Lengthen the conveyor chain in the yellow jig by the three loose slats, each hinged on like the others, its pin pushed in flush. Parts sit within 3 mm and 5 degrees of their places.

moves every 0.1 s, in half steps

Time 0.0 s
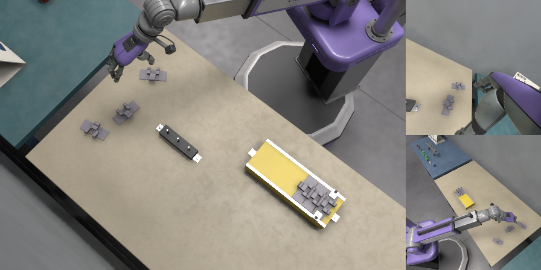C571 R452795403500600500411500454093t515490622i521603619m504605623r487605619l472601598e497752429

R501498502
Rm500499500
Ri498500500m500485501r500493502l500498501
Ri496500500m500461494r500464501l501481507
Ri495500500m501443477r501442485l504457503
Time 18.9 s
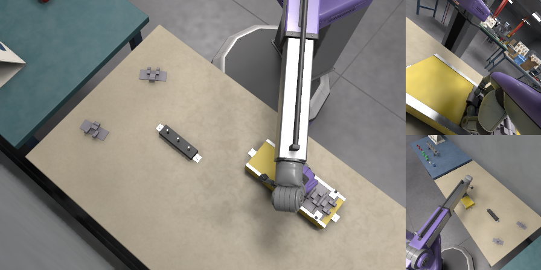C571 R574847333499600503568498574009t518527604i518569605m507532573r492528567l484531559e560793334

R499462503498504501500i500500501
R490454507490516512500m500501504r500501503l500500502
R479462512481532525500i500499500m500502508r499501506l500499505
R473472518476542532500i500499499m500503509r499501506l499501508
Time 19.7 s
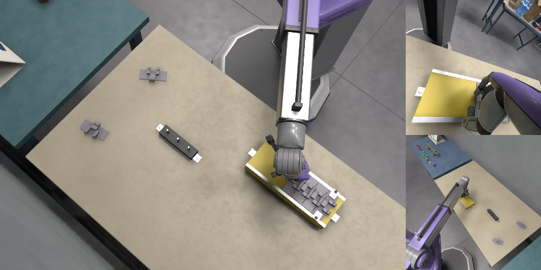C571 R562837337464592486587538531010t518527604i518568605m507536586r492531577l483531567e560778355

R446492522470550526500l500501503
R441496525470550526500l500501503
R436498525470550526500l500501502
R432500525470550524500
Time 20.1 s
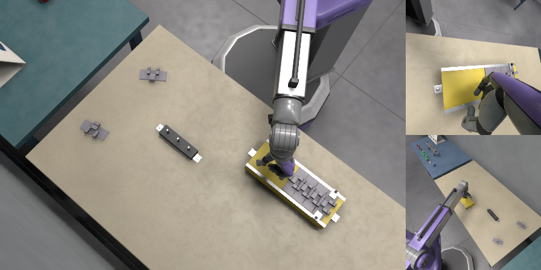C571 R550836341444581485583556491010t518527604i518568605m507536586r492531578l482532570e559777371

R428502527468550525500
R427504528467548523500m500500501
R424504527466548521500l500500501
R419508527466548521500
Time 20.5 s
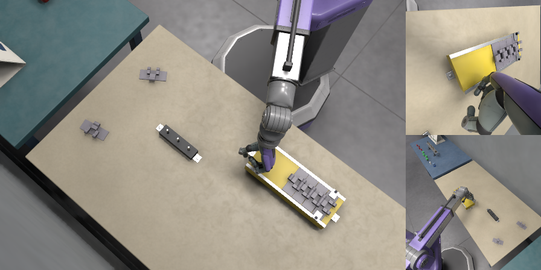C571 R534836346428569491564560452010t518527604i518568605m507536587r492531578l482532570e556780384

R419510527463548520500
R418510528463546520500
R419512529461546520500
R421512526461544520500
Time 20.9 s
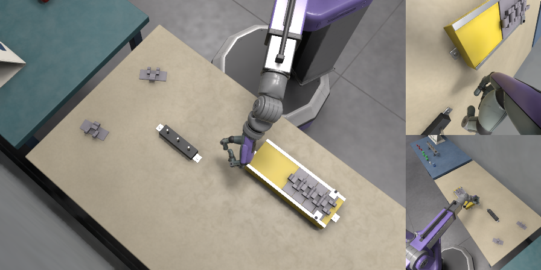C571 R518838352418558500536551422010t518527604i518568605m507536587r492531578l482532570e553787395

R425514524462542519500
R431514523463538516500
R439514521465534515500
R446512518465530515500
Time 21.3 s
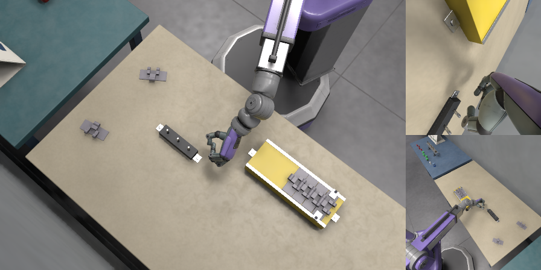C571 R504841356414550508509531405010t518527604i518568605m507536587r492531578l482532570e550796401

R449514514466530512500
R455512513466530512500
R461512511467528510500
R473510509473522509500
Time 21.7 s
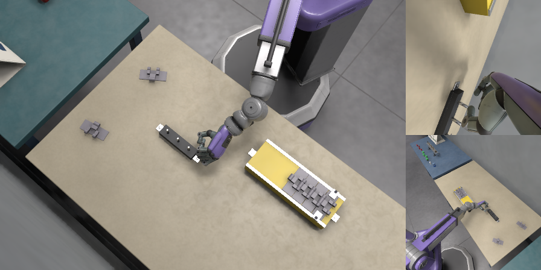C571 R496843359413547514489509401010t518527604i518568605m507536587r492531578l482532570e548804402

R483506506479516506500
R491504504487510504500
R495500503493506504500
hold
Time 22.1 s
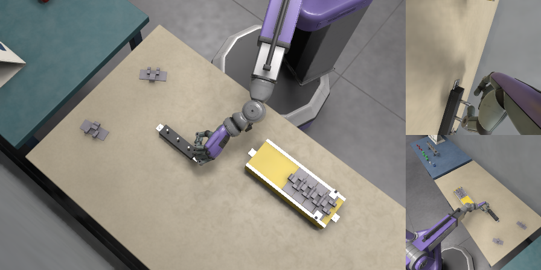C571 R494844359412545516482500402010t518527604i518568605m507536587r492531578l482532570e548808402

hold
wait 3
R487506504t500504500i500497500
R476512505t500502499i500498499m500500499r500500499
R471514505t500504498i500496498m500498496r500499496l501500497
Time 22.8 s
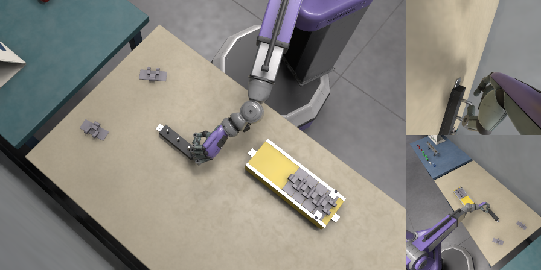C571 R492845360412545516482500402007t518529604i518566605m507536587r492531578l482532570e546810402

R476510505t500501500i500498500m499500500r500500499l500500501
R482506504t500499500i500499500l500500501
R488504504t500502499i500497499m500500498r500500497l501500499
Rt500499500i500500501m500501501r500500501l500501501
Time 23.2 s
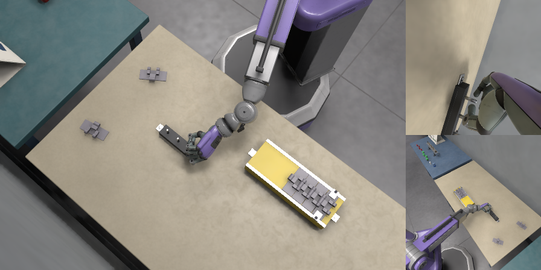C571 R488847360412545516482500402004t518531603i518564604m506536585r492531577l482532569e543811402

Rt500501500i500498500m501500500r500500499l500500501
Rt500500501i500501501m500501502r500500502l500501502
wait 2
Rm500500501
R501498502499498498500
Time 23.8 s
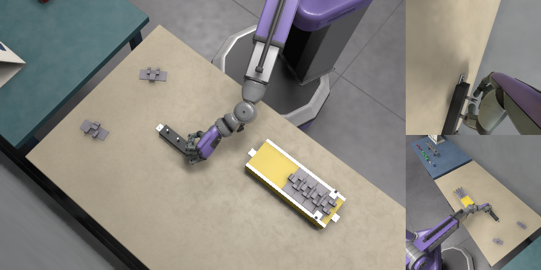C571 R488847360412545516482500402004t518531604i518564605m506536587r492531579l482533570e543811402

hold
hold
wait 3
Rt500503500i500496499
Rt500505500i501495499
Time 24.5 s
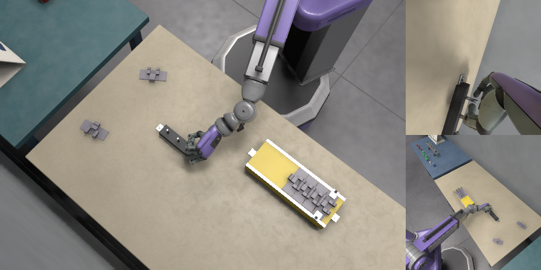C571 R488847360413546515483500402001t518533604i518562605m506536587r492531579l482533570e543811402

Ri501495499
Ri501495499
Ri501495499
Rt500502500i501495499
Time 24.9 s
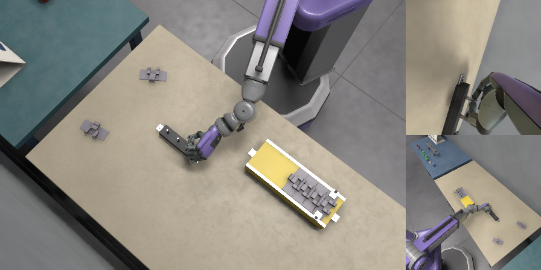C571 R488847360413546515483500402000t518536604i520556604m506536587r492531579l482533570e543811402

Rt500501500i499500500
Rt500500499i499500499m500499498r500500498l501499499
Rm500499497r500499497l501499498
Rt500501499i500497499m500499496r500499496l501499497
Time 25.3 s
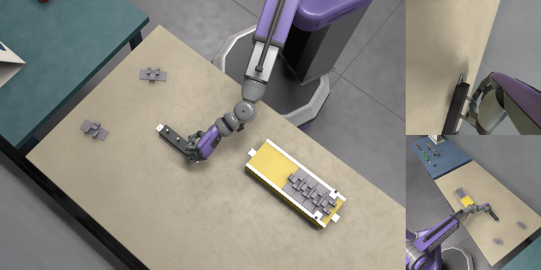C571 R488847360413546515483500402000t518536603i519556603m506536585r492531577l482532569e543811402

Rm500499497
Rm500499497r500500497l501500498
hold
R499496503r500500498
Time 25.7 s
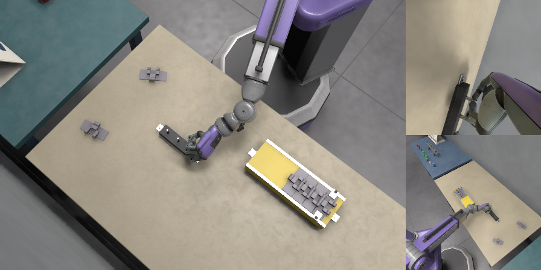C571 R488847360413546515483500402000t518537604i519555604m507535582r492530574l483531566e543811402

R499490503
R501482502
R503470501498502501500
R507460501495506498500
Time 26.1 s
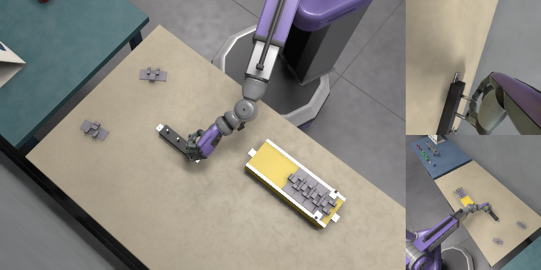C571 R488843360413546516482499402000t518537604i519555604m507535581r492530574l483531566e543809403

R521458498481516494500
R540466496468528489500
R555476493460536487500
R564482490456538484500
